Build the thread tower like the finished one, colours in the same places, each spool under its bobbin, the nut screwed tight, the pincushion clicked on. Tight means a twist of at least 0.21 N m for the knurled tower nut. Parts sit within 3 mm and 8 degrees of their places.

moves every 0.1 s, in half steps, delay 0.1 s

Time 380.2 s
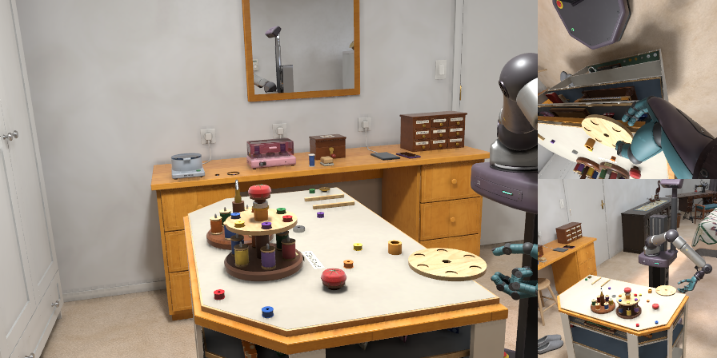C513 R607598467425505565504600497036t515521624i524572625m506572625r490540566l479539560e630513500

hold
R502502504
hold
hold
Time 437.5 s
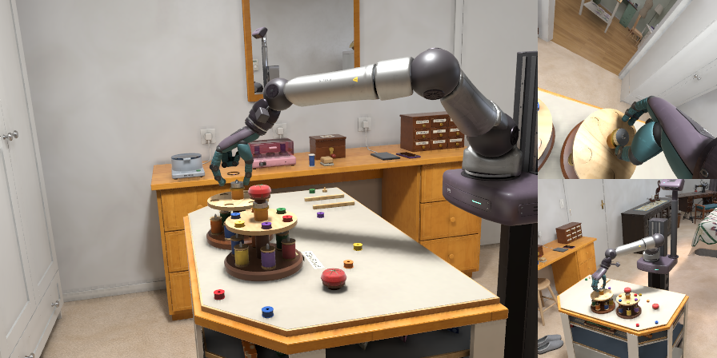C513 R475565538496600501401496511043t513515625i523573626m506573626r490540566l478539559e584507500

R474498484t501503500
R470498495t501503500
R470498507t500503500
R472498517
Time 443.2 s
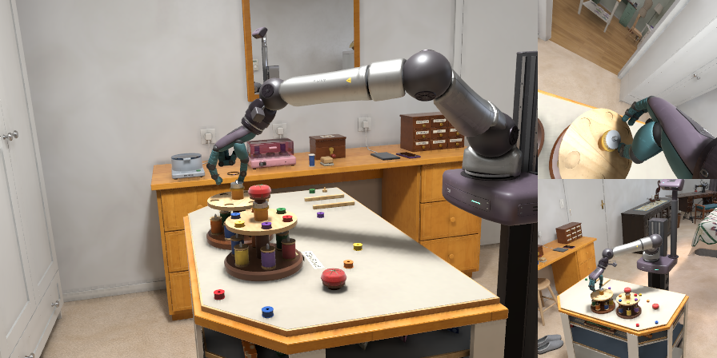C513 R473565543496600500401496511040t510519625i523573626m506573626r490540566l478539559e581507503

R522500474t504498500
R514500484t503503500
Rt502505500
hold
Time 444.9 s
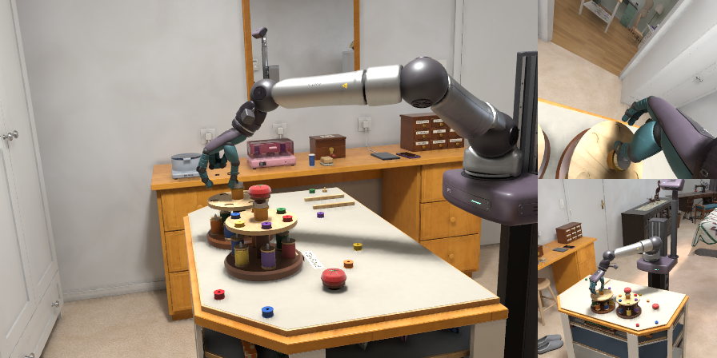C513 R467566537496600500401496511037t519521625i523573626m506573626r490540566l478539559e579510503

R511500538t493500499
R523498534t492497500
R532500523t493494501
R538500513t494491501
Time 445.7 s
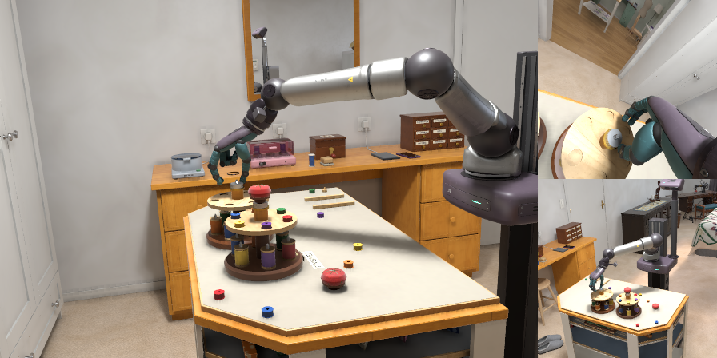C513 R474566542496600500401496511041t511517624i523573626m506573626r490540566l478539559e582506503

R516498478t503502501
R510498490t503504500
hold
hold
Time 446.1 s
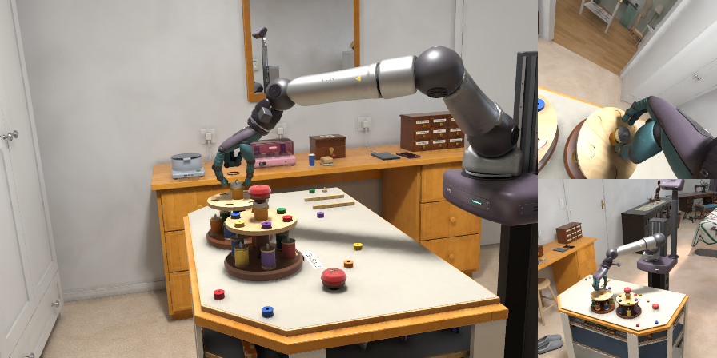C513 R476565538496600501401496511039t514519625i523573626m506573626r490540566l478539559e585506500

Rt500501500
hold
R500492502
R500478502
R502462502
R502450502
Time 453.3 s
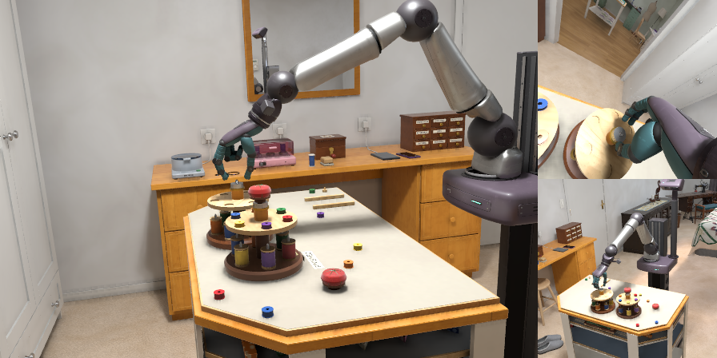C513 R477562539496600500400496507038t515520625i523573626m506574626r490540566l478539559e588476549

hold
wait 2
R502500500
hold
hold
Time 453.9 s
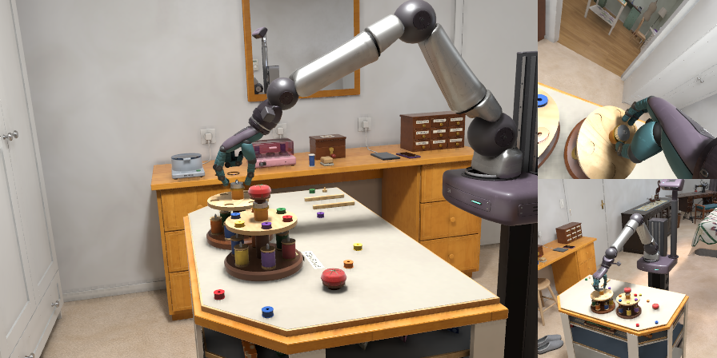C513 R477565539496600500400496507038t515520625i523573626m506573626r490540566l478539559e587477548

R502500502500466500500
R502502502500432500500
R500500506498406500500
R500494504498394500500
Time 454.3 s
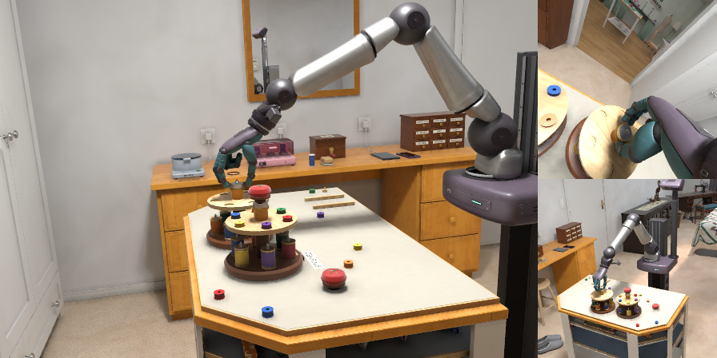C513 R477566538497600500401497484038t515520625i523573626m506573626r490540566l478539559e586478556

R500490504496390500500
R500490504496386502500
R500492504494386502500
R500494504496388502500t500503500i500498500m500497500
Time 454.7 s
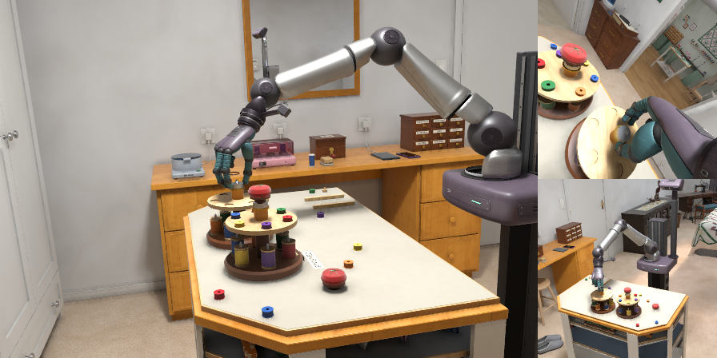C513 R477566539498600498431497428038t515520625i523573626m506573626r490540566l478539559e579490581

R500496504496394500500t500505499i500497499m500497499
R502498502498400500500t500502500i500498500m500498500
R504500500498418498500
R504502500500448498500
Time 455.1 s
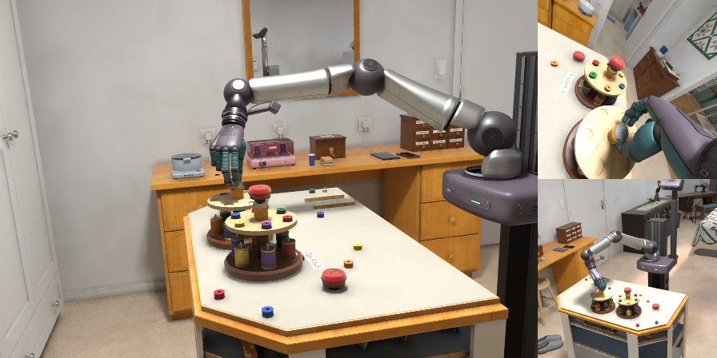C513 R476565539499600496485496401032t515523624i523571625m506571625r490540566l478539559e566509584

hold
R504498500500492500500
Rt500505500i500494500m500494500
hold
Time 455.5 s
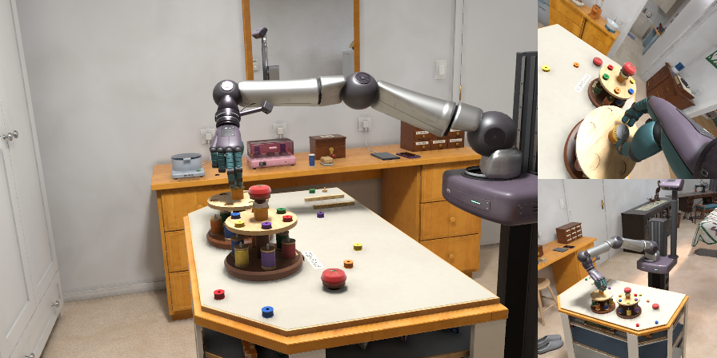C513 R477565539500600495502495400032t515523625i523570626m506571626r490540566l478539559e560517578

Rt500501500i500498500m500499500
Rt500505499i500499499m500499499r500500499
Rt501509497i500497498m500498498r500500497l501500498
Rt501512497i500495498m500496498
R504498498500512500500r500500497l501501497
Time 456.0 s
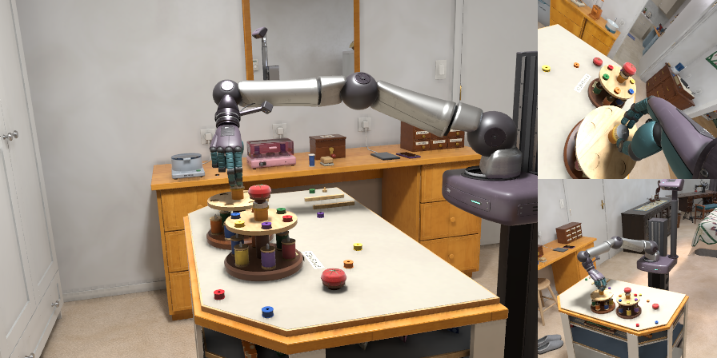C513 R477565539500600495502495400024t515526624i524565625m506566625r490540565l479539559e560518578

R504498498500538500500m500497500r500500497
R504498498500566500500t501511498r500500497l501500498
R504498498500588500500r500500497l500500498
R504500498500606502500t502508498i499498500m500499499r500500497l500500498
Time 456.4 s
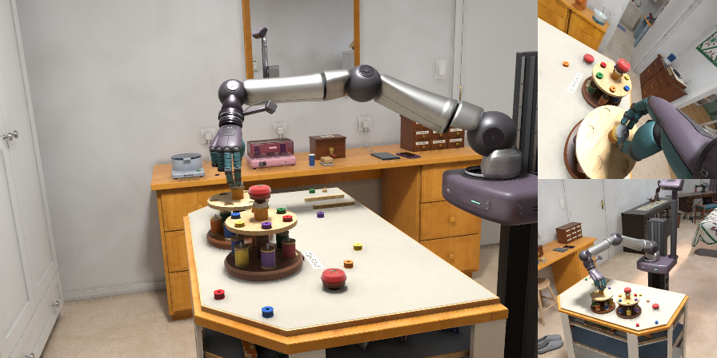C513 R477565539500600496484496401022t514527624i524564624m507564624r490540561l479540556e565511583

R504500498500616502500t502507498r500501498l500501498
R504504496500622502500l500501499
R504504496500622500500r499502500
R504504498500616502500
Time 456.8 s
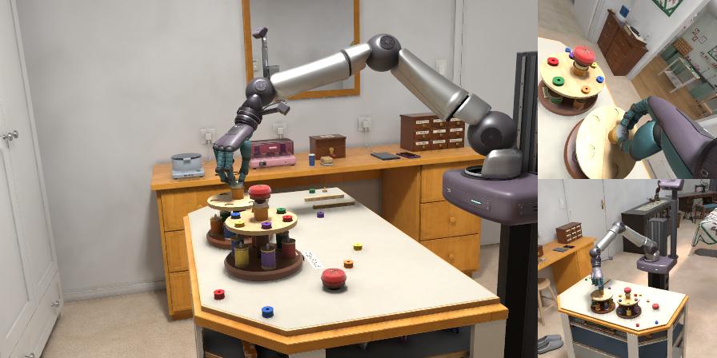C513 R477565539498600497427496431019t514529624i523563624m506563624r491541558l479541553e578491583

R502504498502610502500
R502502498502604502500
R502502498502602502500
R502502498502606500500
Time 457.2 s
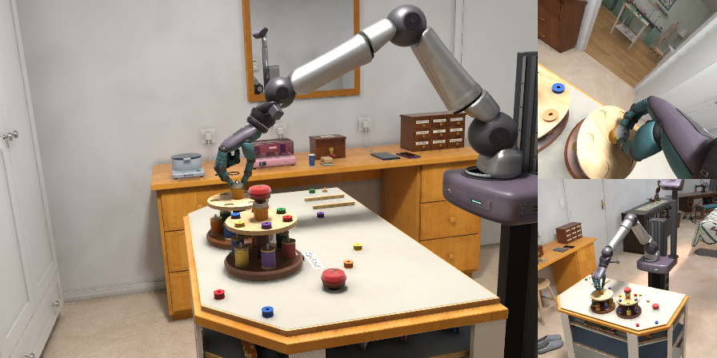C513 R477565539496600499401496491020t513529623i523563624m506564623r490542559l478541553e585478557

R500500498502614500500
R500500498504622500500
R500500498504626502500
R500498498504626502500
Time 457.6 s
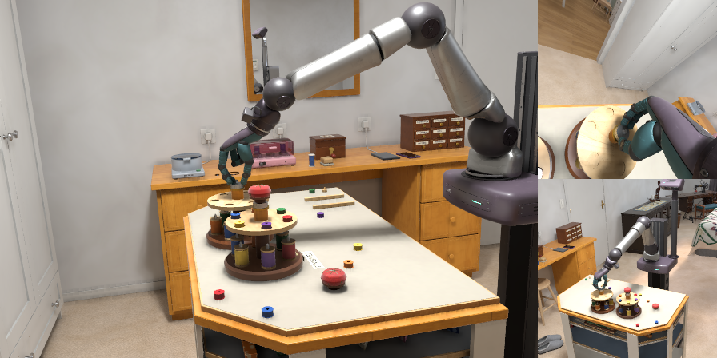C513 R477565539497600500415497553019t513529623i523563624m506564623r490542559l478541553e586482530

R500498498504626502500
R502500498504600500500r500500501l500500501
R504502498504560498500i500499500
Rt502504500m500498500r500500499l501500500
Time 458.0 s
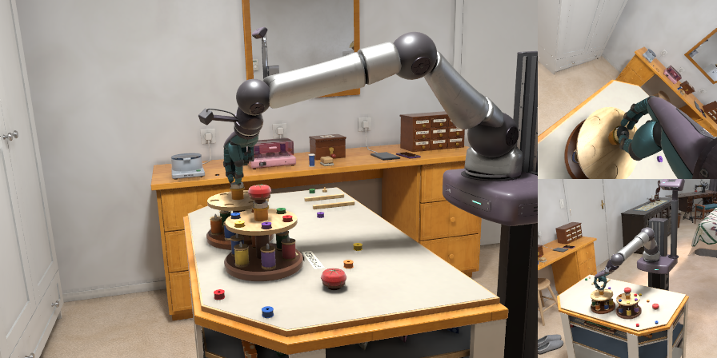C513 R477565539498600503471496595015t514533622i523562624m507564624r490542559l478541553e576499518

Rt502505500i500498500l501500498
Rt502505499r500501498
Rr500501498l500501498
Rt501502500i500501500m499498500
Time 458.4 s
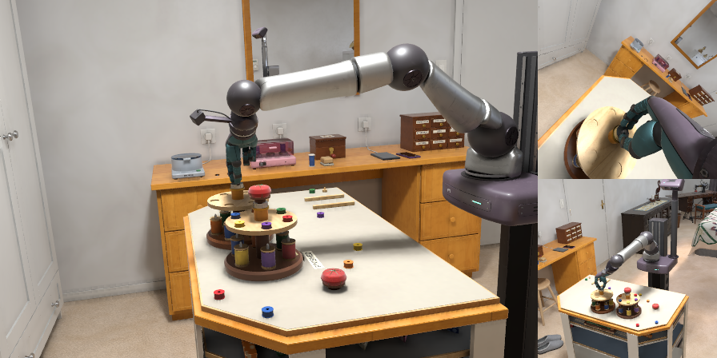C513 R477565539499600504481495598013t514534623i523560624m507564624r490542557l479541552e573503518

Rt501498500i500504500m500501500r500499501l500500501
Rt501491501i501509501m500506501r500499505l501498503
Rt501487502i501511501m500510501r500498508l500499505
Rt501486502i500509501l500499503
R502504496t501485502r500499504
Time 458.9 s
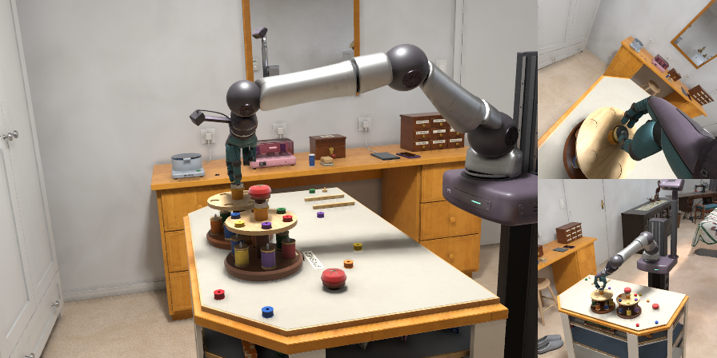C513 R477565539499600505481495598023t514531623i524569625m506569625r490541562l478540555e573503518

Rt501485502r500500502l500500502
Rt500489501
R502498500500490500500t499500500
R502496502500456500500t500504500l501500501e534448507
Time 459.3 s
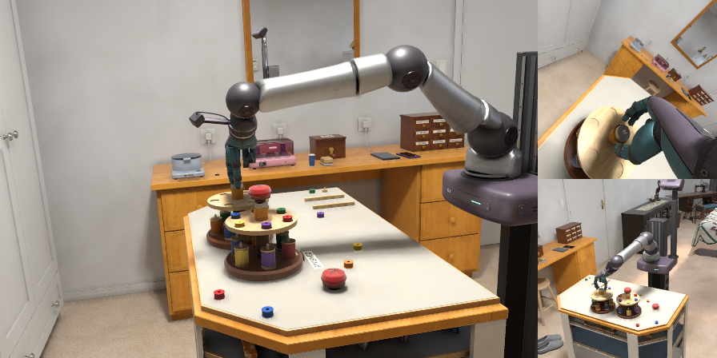C513 R477565539499600505481495598042t515516625i523573626m506573625r490540566l478540558e573503518

R502498504498416500500
R504498502498388500500
R506500502500378500500l500499501
R504500502500374500500
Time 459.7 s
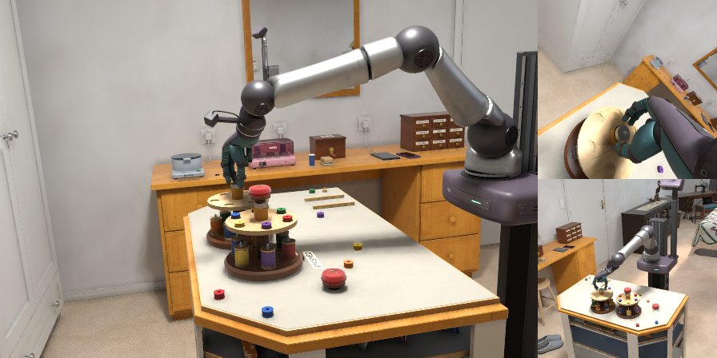C513 R477565539498600503446496584039t515520625i523573626m506573625r490540566l479540558e581491520

R504502502500376500500
R502498502498382502500
R502496502498390502500
R500494502498396502500
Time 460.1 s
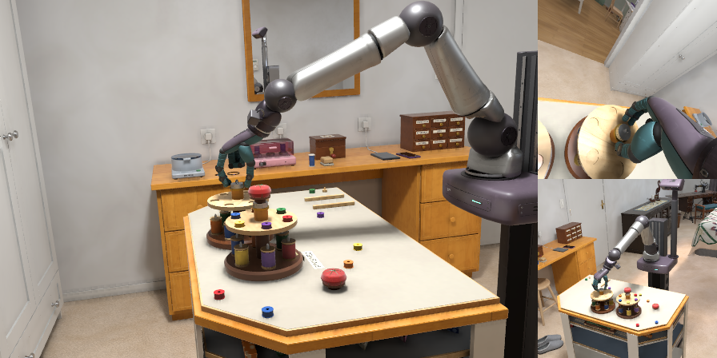C513 R477566539498600501404497527039t515520625i523573626m506573625r490540566l478539559e587479539

R500494504498396502500
R500494504498394502500
R500492504496386502500
R498490506496380502500
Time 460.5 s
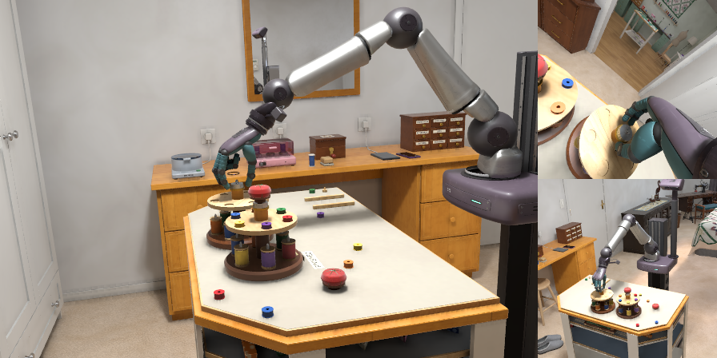C513 R477566538497600500406498466039t515520625i523573626m506573625r490540566l478539559e583481567

R498492508494376502500
R500494508494378500500t500503500i500499500m500499500
R502498506496388500500t500507499i500496499m500497499r500500499l500500499
R502500506498400500500t500502500i500499500m500499500r500500499l501500500
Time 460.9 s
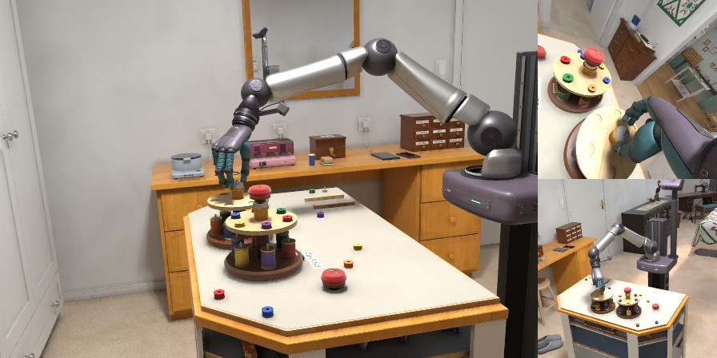C513 R477565538498600497451497413038t515520625i523573626m506573625r490540566l478539559e573499586

R502500504498420498500i500499500m500499500r500500501
R504500502498450498500r500500501l500500501
Rm500499500
hold
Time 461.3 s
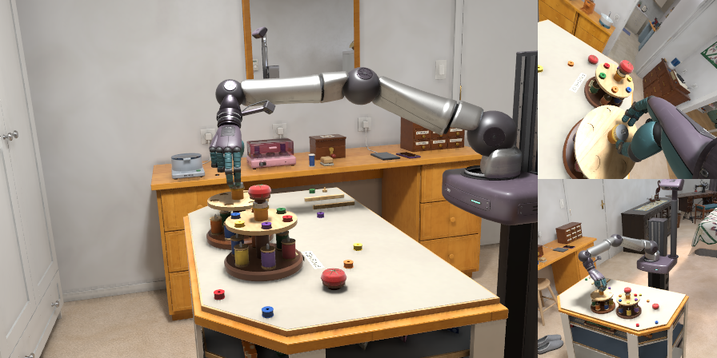C513 R476565539500600496498496400033t515523625i523571625m506572625r490540566l479539559e561516579

Rt500506500i500495500m500495500
hold
Ri500495500m500495500
Rt500504499i500500499m500500499r500500499
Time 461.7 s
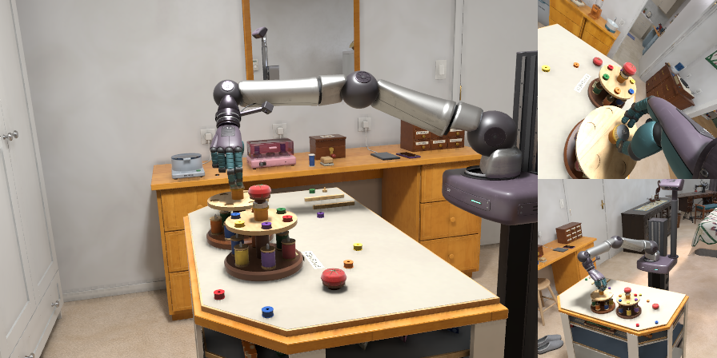C513 R477565539500600495501495400027t515526625i523567625m506567625r490540566l478539560e560517578

R502500500500512500500t500508498i500499499m500499499r500500497l501500498
R502500500500540500500t500506498m500500499
R504498500500568500500t500507498m500499500r500500497l501500497
R504498498500590500500r500500497
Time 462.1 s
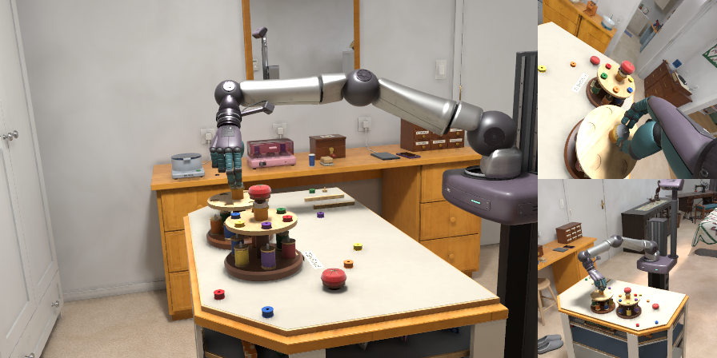C513 R476566539500600496494496400024t515527624i524566625m506566624r490540564l479539558e562514580

R504498498500608502500t502508498i500498500m500499500r500500497l501500497
R504500496500618502500t503508498i499497499m500499499r500500497
R506500496500624502500t504509498m500498499r500500497l500500498
R506500496500620502500l500500498
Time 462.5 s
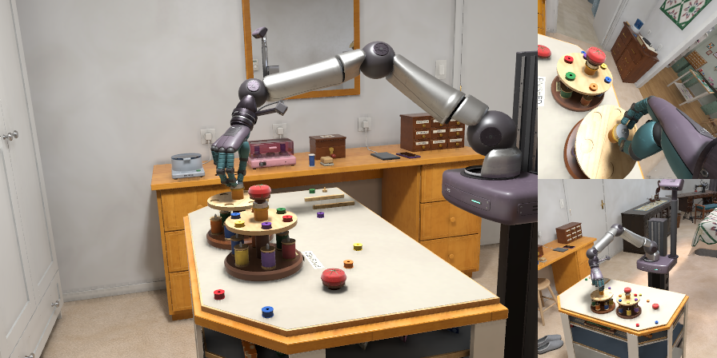C513 R476565539498600497439496421022t513528624i523566625m506565624r490540561l479539555e575495585

R504500496500614502500t505510498i500496500m500498500r500501497l500501498
R502498496500608502500l500501498
R502498496502604502500t506510498
R500496496502602502500i499495499r499501499l500501499
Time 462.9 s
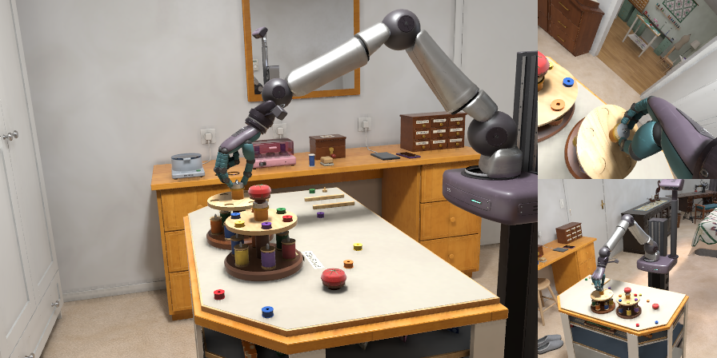C513 R477566540497600498403497477021t513529624i523566625m506564624r490541558l479540552e584479564

R500496496502606502500m500498499e511516328
R498494496504616502500r500501499l500501499
R498494496504622502500
R498492496506626502500
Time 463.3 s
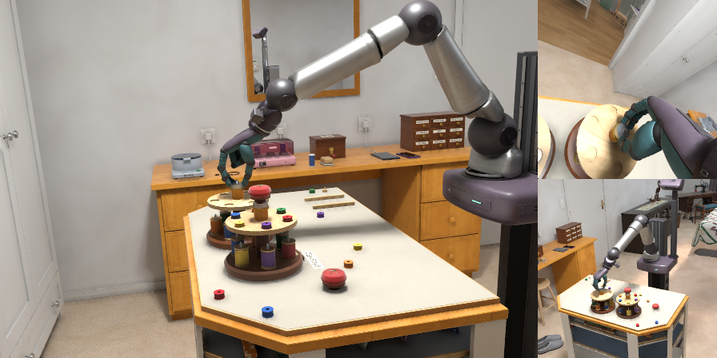C513 R477566540497600500408498539021t514529624i523566625m506564624r490541557l478541551e587480535

R496494496504626502500t505510498r499502499
R496494496504624502500m500499500
R498496496504596502500t506512497
R502500498504556500500t506508498i500499499m500501500
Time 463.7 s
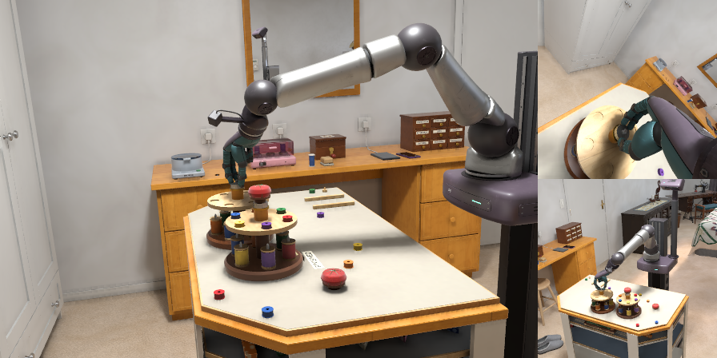C513 R477565539498600503458497591020t514528624i523564625m506563623r490543556l478541551e579495519

Rt505505499i500501500r500499502l501500501
Rm500499500r500499503l501499502
Rt500504499m500500501l501499502
Rl500499502
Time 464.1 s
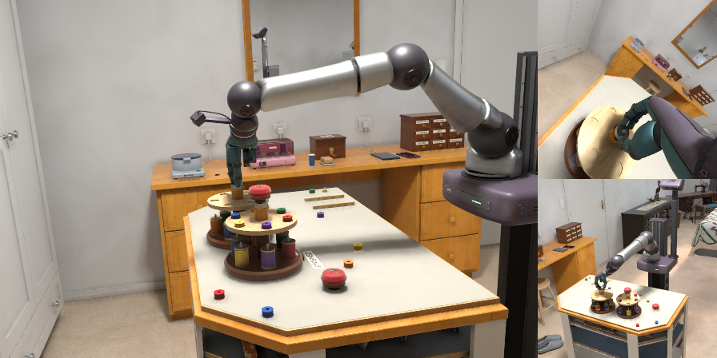C513 R477565539499600504481496598019t516530624i523564624m506564624r490542557l479541552e574503518

Rt500503499l500500501
Rt501501500m500500499l500500499
Rt501498500i500502500m500501499r500500499
Rt501497500i500504500m500504500
Rt501493500i500507500m500507500r500499500l501500500
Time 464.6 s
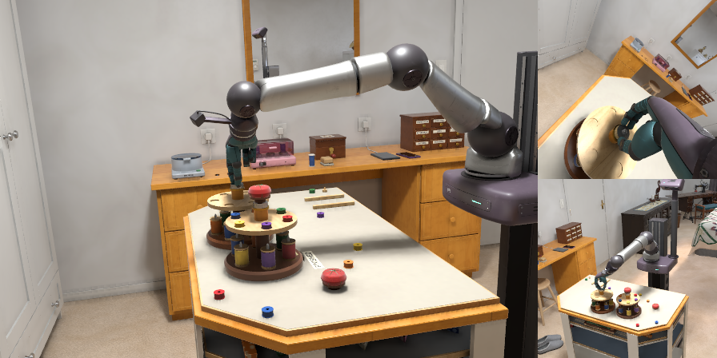C513 R477565539499600504481496598022t514528624i523565624m506565624r490542558l478540552e573503518

Rt501492501m500506501r500500503l501499504
R502498500t501492501i501504501m500504501r500500504l500499503
Rt500497500i501503501m500502501r500499503
R502496502500488500500r500500502l500500502
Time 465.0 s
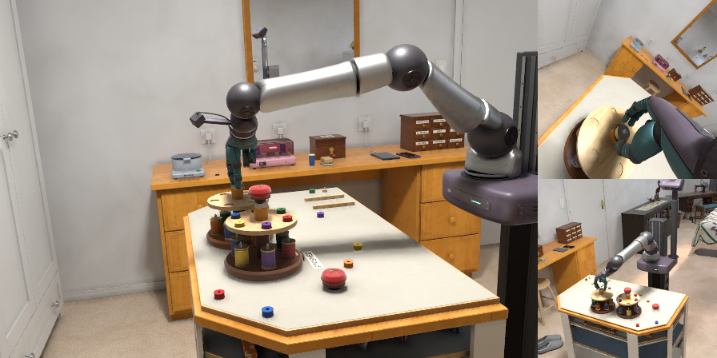C513 R477566539499600505481495598037t516519625i523572625m506572625r490542561l478539555e573503518

R500498502500450500500m500501500r500500502
R502500504498412500500r500500502
R504500502498384500500r500500502l501500502e569394545
R506500502498374500500r500500502
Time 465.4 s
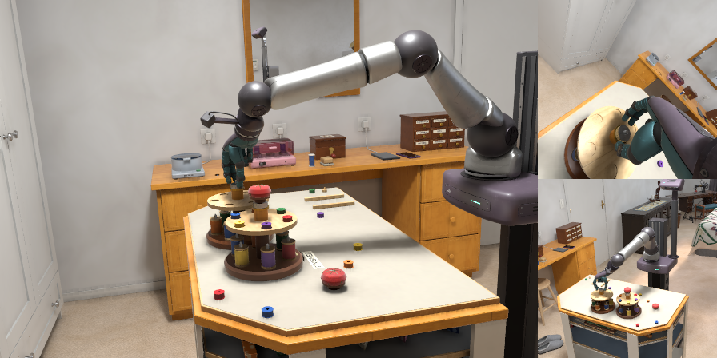C513 R477566539498600504451496587038t515520624i524573625m506573625r490541564l478539557e578496518

R504502502500372500500l500500502
R504504502500374500500r500499501
R502502502500382502500r500499501l500500501
R502498502498390502500
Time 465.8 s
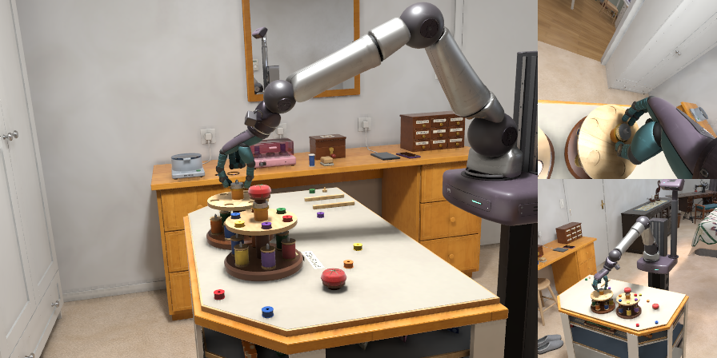C513 R477567539498600501405497531038t515520624i524573625m506573625r490541565l478539559e586481534

R500494502498394502500
R500494502496396502500
R498492504496394502500t500501500i500499500
R500494504496388502500t500505500i500497500m500498500r500500499l501500499
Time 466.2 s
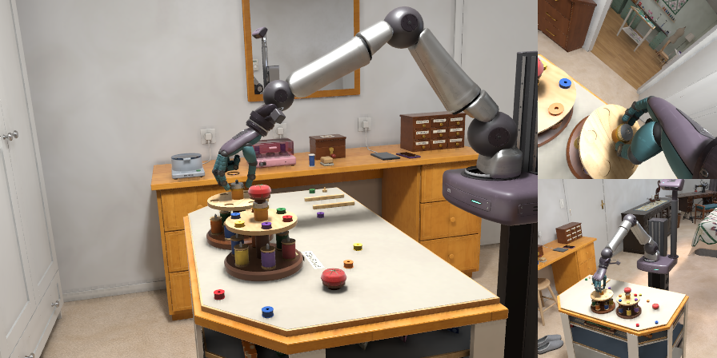C513 R477567538498600500405498470038t515520624i524573625m506573625r490540566l478539559e584480562

R500492506494392502500t499500500i500499500m500500501r500500501l501500500
R500494508494424502500t500504500i500498500m500498500r500500499
Rt500500501i500499500m500499500r500500501
Rt500505499i500497499m500497499r500500499l500500499
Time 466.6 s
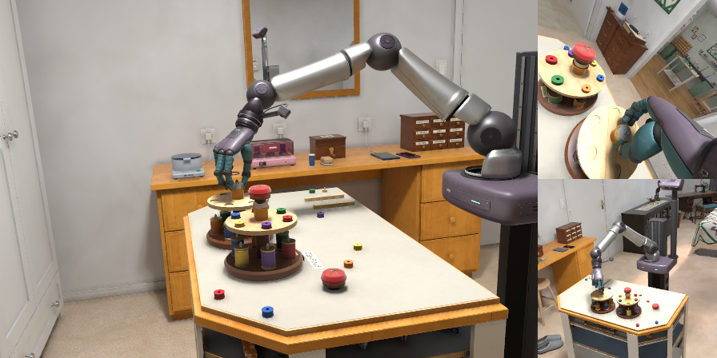C513 R477567539498600497435496424033t515523624i524571625m506572625r490540566l479539559e577493584

Rt500504500i500495500m500495500r500500501l500500501
Rt500504500
Rt500498500i500497500m500496500l500500501
Rt500502500i500501500m500500499r500500499l500500499
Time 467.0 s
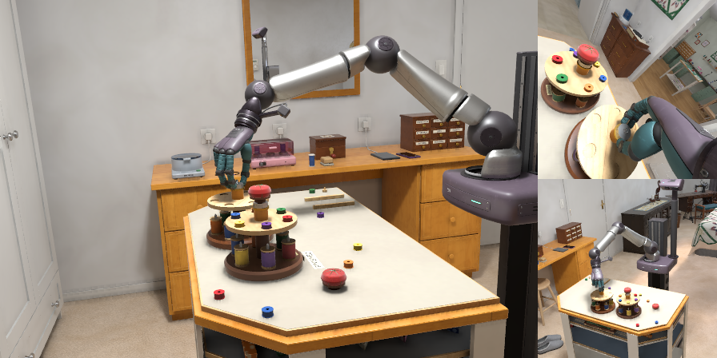C513 R477566539498600496437496423026t515525624i524566625m506566625r490540567l479539560e576495586

Rt500507498i500499499m500499499r500500497l500500497
Rt501513498i499495499m500496499l501500497
Rr500500497
Rr500500497l501501497
Rt501511497m500496499r500500497
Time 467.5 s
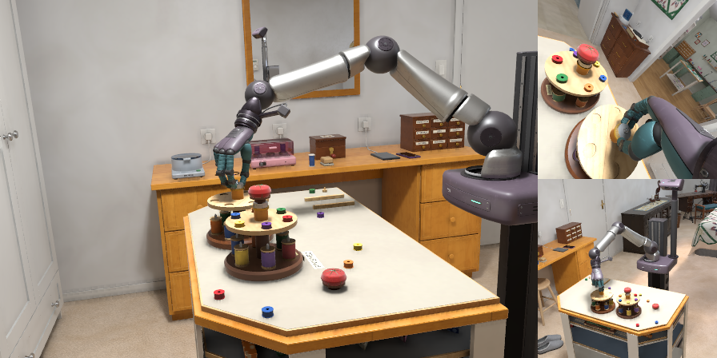C513 R477567539498600496437496423023t515528624i523565625m506565625r490540563l479539557e576495586

Rr500500497l500500498
Rr500500497l500500498
hold
Ri500495499r500501497l500501498
R502498498500524502500t502521494i499491497m500492497r500501499
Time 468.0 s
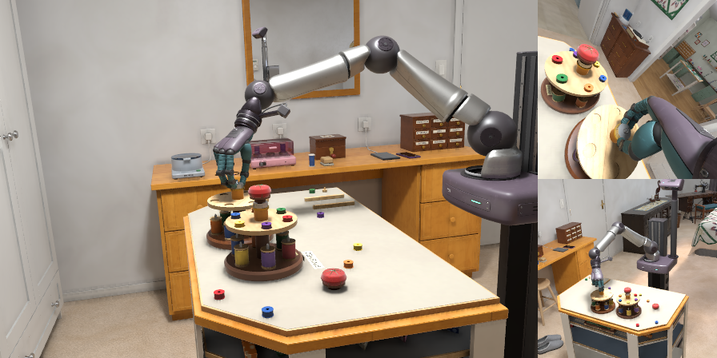C513 R477567539498600496437496423022t515527624i523565625m506565625r490540559l479540553e576495586

R502500496502558500500t503530489i498486496m499488495r500501499l500501499
R504502496502588500500t504530488i498487495r500501499l500501499
R502502496502600500500t505531488i498486496m499487495
R502500500500582502500r499501499
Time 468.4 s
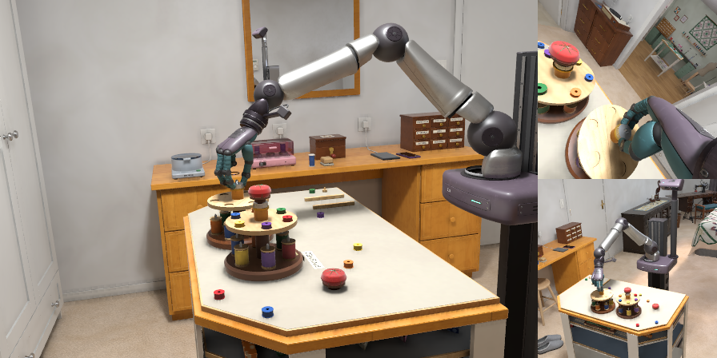C513 R477567539497600498415497448020t512528624i524563625m505563624r490541557l478541552e580487579

Rt507531488r499501499
R500498502500520502500t509531488
hold
hold
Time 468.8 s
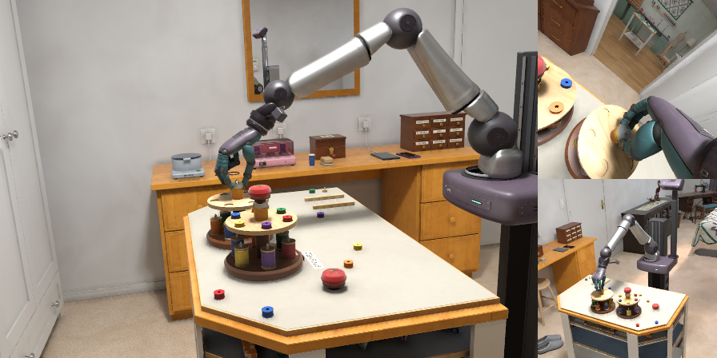C513 R477567539496600498404496474020t512528624i524563625m505563624r490542556l478542551e584480565

R502500500
hold
R502500500500508500500
R502502500500534500500
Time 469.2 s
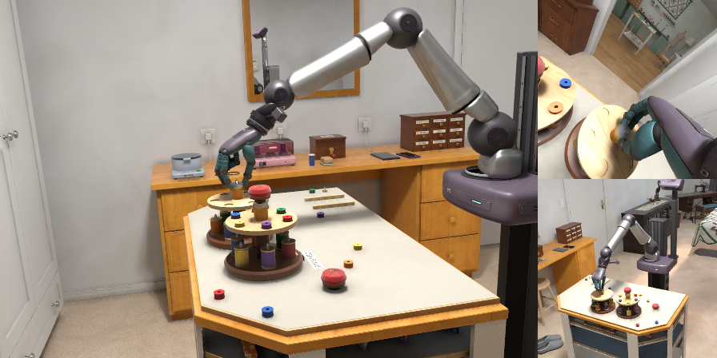C513 R477567539496600499403496474020t513528624i524563625m505563625r490542556l478542551e584480565

R502500498500550500500
R502500498502544502500t509531488i497486495r500501499
hold
hold
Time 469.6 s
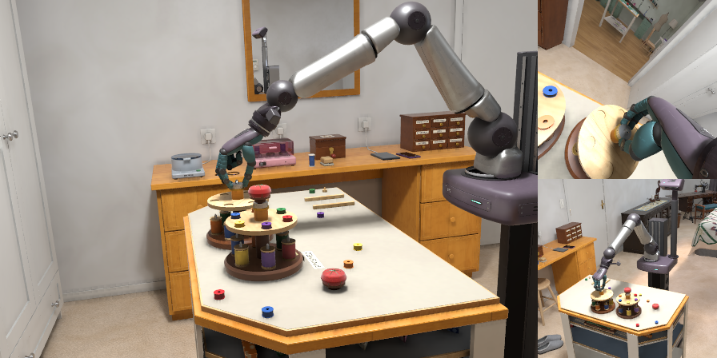C513 R477567539496600500400496496020t512528624i523563625m505563625r490543556l478542551e586478554

hold
hold
R500500500500528500500
R500500500500550500500
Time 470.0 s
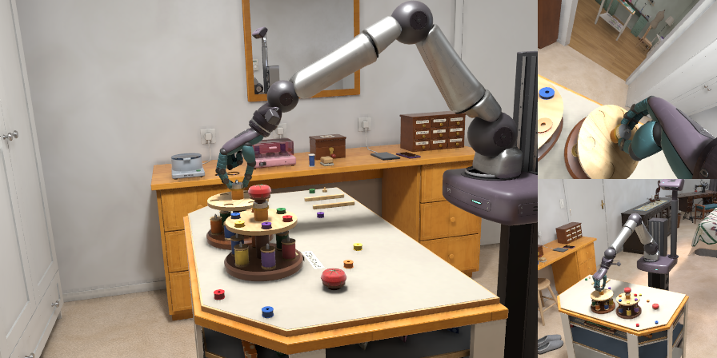C513 R477567539495600500400495499020t513528624i523564625m505563625r490543556l478542551e586478552

R500498500500548500500
hold
R500498502500512500500
hold
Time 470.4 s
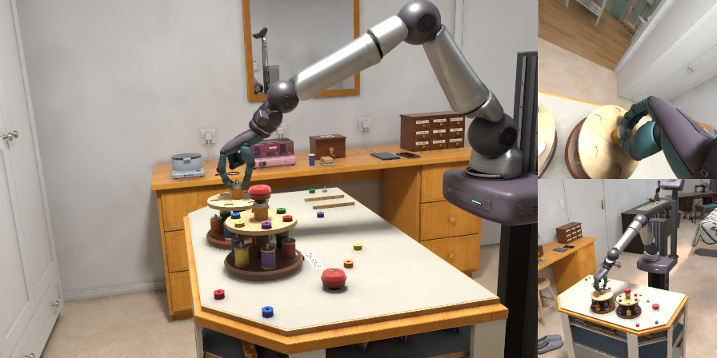C513 R477567538496600501402496521019t517529624i523563625m505564625r490543556l478542551e587478540

hold
R502500504
Rt502516495i499493498m500493497
Rt499500500i500499500m500499500
Rt500498500i500502500m500502500
Rt500496500i500504500m500504500
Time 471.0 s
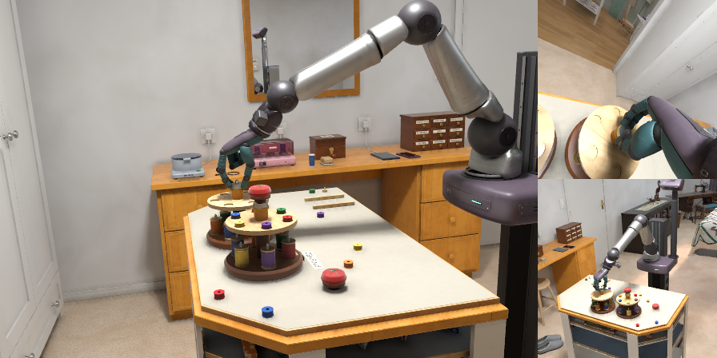C513 R477567539496600501403496522022t517527624i523563625m505565625r490543556l478542551e587479540

Rt500492500i500509500m500509500r500499502l500499501
Rt498492500i500510500m501508500r500497503l500500503
Rt498496500i501506500m501504500r500499505l500499504
Ri501501500m501501500r500499503
